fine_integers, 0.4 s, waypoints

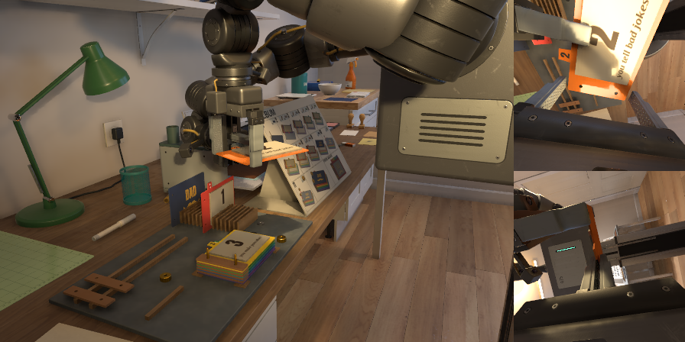R 408 20 234, -93 38 -1, 1 0 -100, 5. L 399 102 241, 0 0 -100, -93 38 0, 110. Base. Camera 9 701 422, 48 -83 -29, -87 -49 -2
40810,2002,23413,-13723,-9246,9171,468,39851,10240,24077,-17499,26084,-2,11000,0,0,0

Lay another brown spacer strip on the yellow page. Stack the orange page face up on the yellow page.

40832,2018,23407,-13716,-9245,9170,0,39909,10267,24034,-17477,26052,-114,8800,3,0,-1
